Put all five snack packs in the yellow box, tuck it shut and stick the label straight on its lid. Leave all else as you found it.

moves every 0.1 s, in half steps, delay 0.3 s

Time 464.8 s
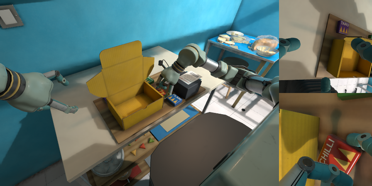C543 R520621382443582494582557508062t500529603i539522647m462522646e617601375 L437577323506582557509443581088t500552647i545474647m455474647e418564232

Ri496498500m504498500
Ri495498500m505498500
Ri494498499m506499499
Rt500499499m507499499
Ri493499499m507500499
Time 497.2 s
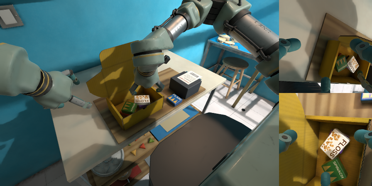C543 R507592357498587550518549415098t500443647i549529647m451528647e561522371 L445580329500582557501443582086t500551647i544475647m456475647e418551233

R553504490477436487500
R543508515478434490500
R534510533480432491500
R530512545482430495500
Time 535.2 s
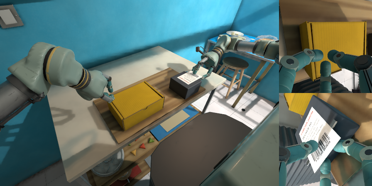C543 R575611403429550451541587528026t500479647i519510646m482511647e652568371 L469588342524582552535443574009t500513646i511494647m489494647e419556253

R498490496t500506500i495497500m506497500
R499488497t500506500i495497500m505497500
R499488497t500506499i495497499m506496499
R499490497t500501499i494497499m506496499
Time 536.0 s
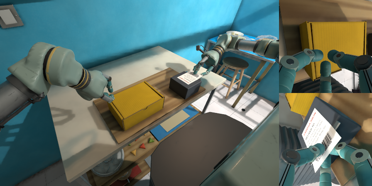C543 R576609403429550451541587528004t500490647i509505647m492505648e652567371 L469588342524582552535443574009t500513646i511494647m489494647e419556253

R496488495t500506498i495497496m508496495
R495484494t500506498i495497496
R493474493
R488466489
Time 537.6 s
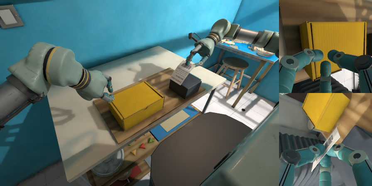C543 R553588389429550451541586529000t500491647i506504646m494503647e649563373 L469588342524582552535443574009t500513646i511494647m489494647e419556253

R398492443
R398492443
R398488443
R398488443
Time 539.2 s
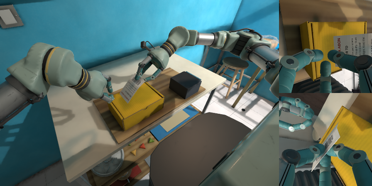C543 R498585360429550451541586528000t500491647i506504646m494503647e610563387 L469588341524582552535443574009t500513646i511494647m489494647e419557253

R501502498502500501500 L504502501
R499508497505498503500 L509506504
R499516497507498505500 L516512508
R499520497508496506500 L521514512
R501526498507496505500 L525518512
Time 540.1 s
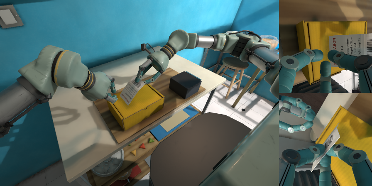C543 R498589360428550452538586533000t500491647i506504646m494503647e610565387 L472591343524582552535443574009t500513646i511494647m489494647e420558256

R516534508 L529522515
R516532508m506496497 L528522516
R513530506 L527522514
R511524505 L523522513
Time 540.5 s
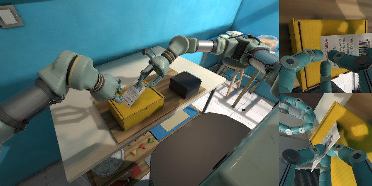C543 R500596362428550452537586535000t500491647i506504646m494503647e613570386 L477596347525582551535443574009t500513646i511494647m489494647e422561262

R506518502 L520524509
R503510499 L514524507
L511524505
L508520503
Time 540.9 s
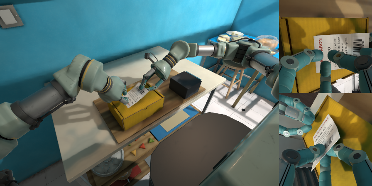C543 R502601363428550452537586535000t500491647i506504646m494503647e615572386 L482600350525582551535443574009t500513646i511494647m489494647e423564266

L506516502
hold
L503504499i501499500
hold
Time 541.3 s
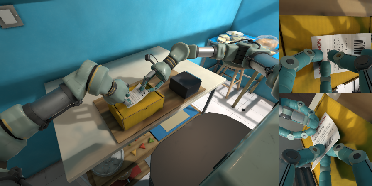C543 R502602363428550452537586535000t500491647i506504646m494503647e615573386 L484605351525582551535443574009t500513646i511494647m489494647e424566268

Lm499498500
Li501498501
Li502497501
Lm499497501
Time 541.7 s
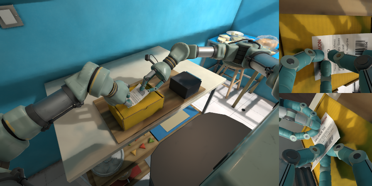C543 R502602363428550452537586535000t500491647i506504646m494503647e615573386 L484605351525582552535443574008t500513646i510495646m490495646e424566268

Li502497502
Li502496502
R501498498 Lm498497502
R503500499 Li503496502
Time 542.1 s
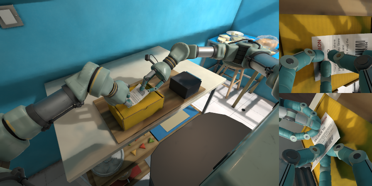C543 R502602363428550452537586535000t500491647i506504646m494503647e615573386 L484605351525582552535443574008t500513646i510495645m489495646e424566268

Lm498497502
Li503496503
Lm498496502
L501502498500500500500i503495503
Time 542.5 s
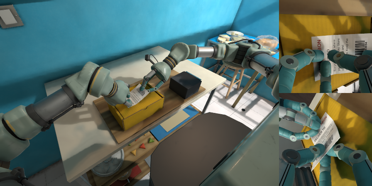C543 R502602363428550452537586535000t500491647i506504646m494503647e615573386 L484605351525582552535443574008t500513646i510495646m489494646e424566268

hold
Li504495502
R500496500500498500500 Lm497496502
R499496502500496500500 Li505495502
R498496503500494500500
Li505495503
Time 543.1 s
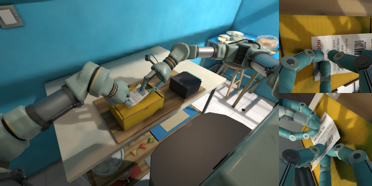C543 R502603363428550452537586535000t500491647i506504646m494503647e615573386 L484605351525582552535442574008t500513646i510494646m489494646e424566268

hold
R499498502
hold
Lm496496502
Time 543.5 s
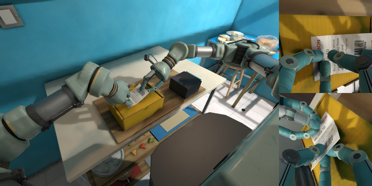C543 R502602364429550450536586536000t500491647i506504646m494503647e614573386 L484605351525582552536442574009t500513646i511494646m489494646e424567268

hold
Rt500498500i499500500m501500500
Ri499500500m500500501 Li505495503
Rt500498500i499500500m501500500
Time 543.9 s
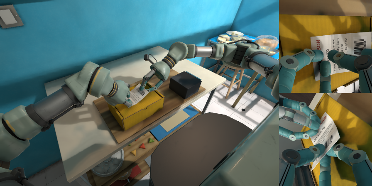C543 R502602364429550450536586536000t500491647i506504646m494503647e614573386 L484605351525582552535442574009t500513646i511494646m489494647e424566268

R501498498500498500500t500498500m500500499 Li506494503m496496502
Rt500498500i499499499
Rt500498500
Rt500498500m501500500
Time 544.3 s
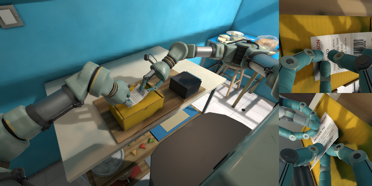C543 R502602364429550450536586536003t500488647i507505647m494503648e614573386 L484605351525582552536442574009t500513646i511494646m489494647e424566268

Rt500498500
Rt500498500 Lm495496502
Rt500498500
Rt500498500
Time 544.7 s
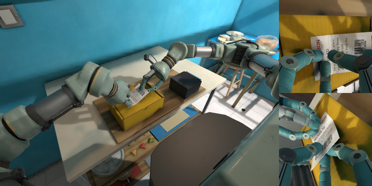C543 R502602364430550450536586536005t500485647i507504647m493503647e613573386 L484605351525582552535442574009t500513646i511494646m489493647e424566268

Rt500498500
Rt500498500
Rt500498500 Li507494503
Rt500498500
R503498499502500497500t500498500
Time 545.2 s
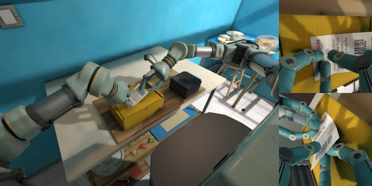C543 R502602364430550449536586536007t500482647i507504647m494503648e614573386 L484605351525582552536442574010t500513646i511494646m488493646e424566268

R504498501503500495500t500498500 Lm496496502
R508500503506500492500t500498500 Li507494504
R509500504508500491500t500498500
R513500506510500490500t500498500
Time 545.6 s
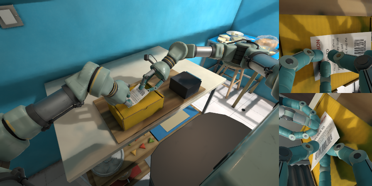C543 R502603364430551450537585537008t500479647i507504647m493503648e613573386 L484605351525582552536442574010t500513646i511494646m488493646e424566268

R516500508511500488500t500498499 Lm497497502
R518498512509500487500t500498499
R521496515509502487500t500498500
R523494516509502487500t500497500 Lm498497502
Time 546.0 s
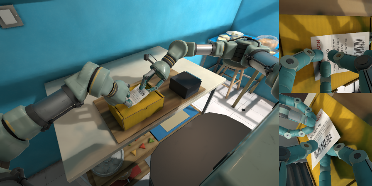C543 R504603365434558453542581541010t500477647i507504647m493503648e613569387 L484605351525582552535442574010t500513646i511494647m488493647e424566268

R525484517513500485500t500497500
R528474519515500481500t500497500
R531458521517500478500 Li506493503
R537448523520500475500
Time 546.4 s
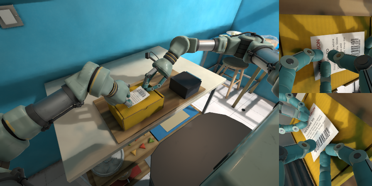C543 R508603368438566457548575545012t500474647i507504647m493503648e614564387 L484605351525582552536442574010t500513646i512494647m488493647e424566268

R548440525525502474500e508418496
R561438527529504476500e524420490 Lm498497502
R579442530534506482500e548430482
R594448533535508488500e568442474 Lm499497501
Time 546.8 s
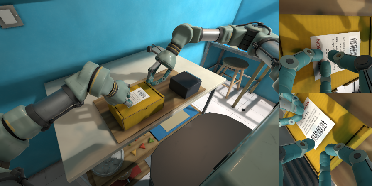C543 R514596373448578465558562553013t500472647i507504647m493503648e615553387 L484605351525582552536442574010t500513646i512494647m488493647e424566268

R601454533537508491500e584460470
R601458533536508493500e586470466
R588466526532506495500 Li505493503
R570472521527506496500 L499506497
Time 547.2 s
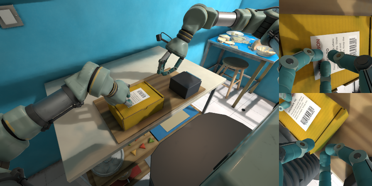C543 R530587379454588484565545561013t500472647i507504647m493503648e626542383 L484605351525582552536442574010t500513646i512494647m488493647e424566268

R546480514518504498500
R524488507 Lm499498501
Li504494502
hold
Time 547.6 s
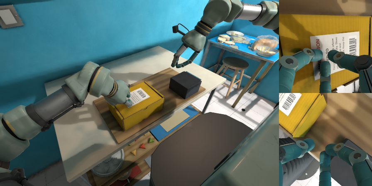C543 R543582384456590501568533565013t500472647i507504647m493503648e638540377 L484605351525582552536442573010t500513646i512493647m488493647e424566268

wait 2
Lm499497500
Rt500503500i515508500m485510499 L501502498
Rt500494500i522513500m479513499 L503496499i503493503
Rt500492500i521512500m479513499 L513488506
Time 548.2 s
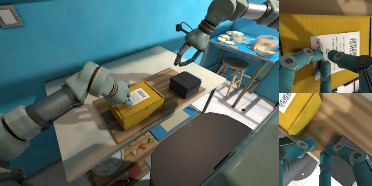C543 R544581384456590503569532565013t500472647i507504647m493503648e639540377 L484605351525582552536442574010t500513646i512494646m489494647e424566268

Rt500493500 L524480514
Ri505503500 L541478525m500501500
L557480537i501500500m501502500
L567486543i498505498
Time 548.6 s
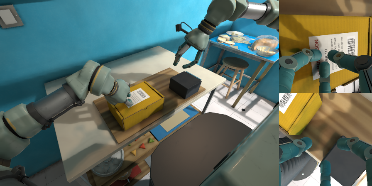C543 R544581384456590503569532565050t500466647i529516647m472516647e639540377 L486604352525582552535443574014t500513646i514489649m488491647e425565270

L567494543i497506498
L557504537i497504498
L545512526i498502499
L529516515
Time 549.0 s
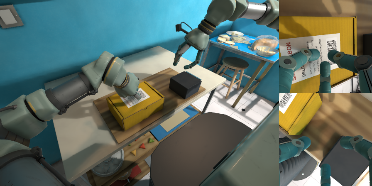C543 R544581384456590503569532565053t500465647i530517647m470518647e639540377 L496601359525582551536443574012t500513646i513491648m489493647e430564282

L515518506
L501514498
L493510493
L481506485
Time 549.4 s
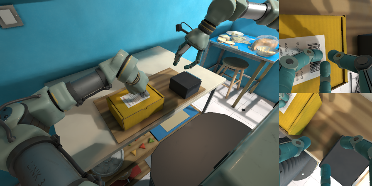C543 R544581385456590503569532565054t500465647i530517647m470518647e639540377 L502604363525582551535443574010t500513646i511493647m489493647e435565288

L471504478m500499500
L460502470
L453502466i502497501m500497501
L450502463
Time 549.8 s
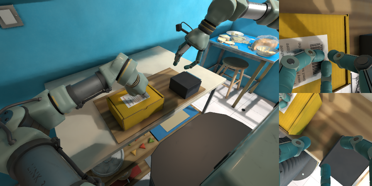C543 R544581384456590503569532565054t500465647i530517647m470518647e639540377 L500605362525582552536442574007t500513646i510496646m489496646e433567286

L450502463i503496502m499496501
L452500465
L453496466i503495502m499495501
L456488465i503495502
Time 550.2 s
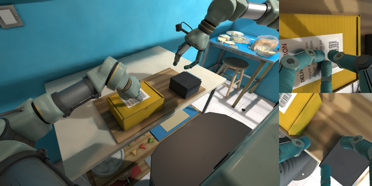C543 R544581384456590503569532565054t500465647i530517647m470518647e639540377 L492605357525582552535442574007t500513646i510496645m489496646e428567277

L458476466i503495502
L457460464501498503500i503496502m499497501
L457444461500498507500i500501500m500501500
L450434449499496512500m500502500
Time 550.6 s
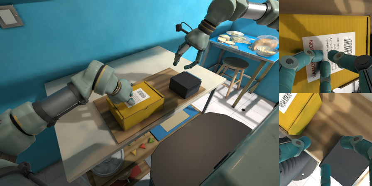C543 R544582384456590502569532565054t500465647i530517647m470518647e639540377 L485604352525582552535443574011t500513646i512492647m489492647e424566269

L441426438499496516500i498503499
L433426428499494519500
L431430427501494520500m500501500
L439440434499496519500
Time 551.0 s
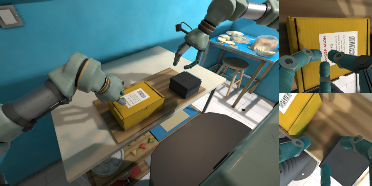C543 R544581384456590503569532565054t500465647i530517647m470518647e639540377 L476594344519583552537445575011t500513646i512492647m488493647e421558260

L451452447500496514500
L469466464499498512500
L485482480
hold
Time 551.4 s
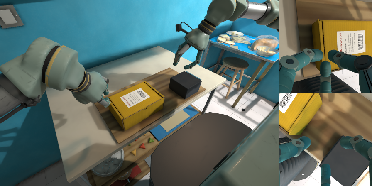C543 R544581384456590503569532565054t500465647i530517647m470518647e639540377 L466584333509584553541448575010t500513646i511493647m488493647e419551249

L499498497
hold
hold
L497496493t500509500i507496500m493496500
L493494488t500517500i514492500m486492500
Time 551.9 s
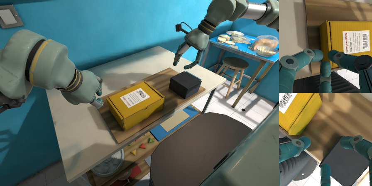C543 R544581384456590503569532565054t500465647i530517647m470518647e639540377 L462581330506585553542450576010t500513646i511493647m488493647e419548244

L487492479t500518500i516491500m484491500
L483488472
L480486465
L477486463
L479486464
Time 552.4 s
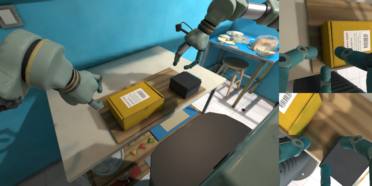C543 R544581384456590503569532565054t500465647i530517647m470518647e639540377 L461581328506585553542450576042t500530647i524486647m475486647e418548241

L479488467
L483488472
L489492478
L495494487
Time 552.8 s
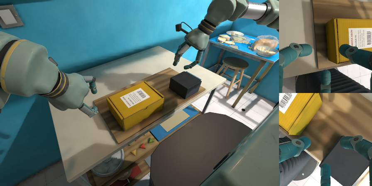C543 R544581384456590503569532565054t500465647i530517647m470518647e639540377 L458579323506585553542450576049t500533647i528484647m471484647e418548235

hold
hold
hold
hold
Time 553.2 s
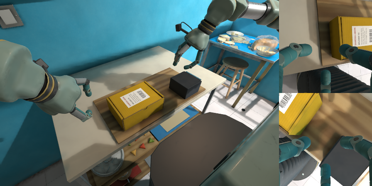C543 R544581384456590503569532565054t500465647i530517647m470518647e639540377 L455578319506585553542450576049t500533647i528484647m471484647e418548230

hold
hold
hold
hold
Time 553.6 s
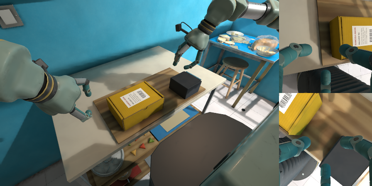C543 R544581384456590503569532565054t500465647i530517647m470518647e639540377 L455578319506585553542450576049t500533647i528484647m471484647e419548230

hold
hold
hold
hold
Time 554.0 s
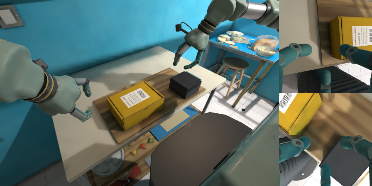C543 R544581384456590503569532565054t500465647i530517647m470518647e639540377 L455578319506585553542450576049t500533647i528484647m471484647e419548230

done
